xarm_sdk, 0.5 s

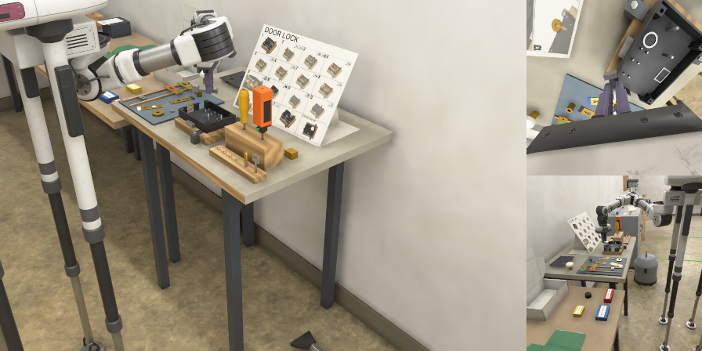R 651 60 985, 0 0 -100, -73 -68 0, 7. Base. Camera -283 -1424 1691, 53 68 -51, 79 -62 0
arm.set_servo_cartesian([651.2, 59.6, 985.0, 179.9, 0.0, -46.8])
arm.set_gripper_position(57)
base.move(0.0, 0.0, 0.0)

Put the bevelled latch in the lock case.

arm.set_servo_cartesian([625.3, 19.7, 976.1, 179.3, 0.3, -88.7])
arm.set_gripper_position(3)
base.move(0.1, 0.1, 0.0)
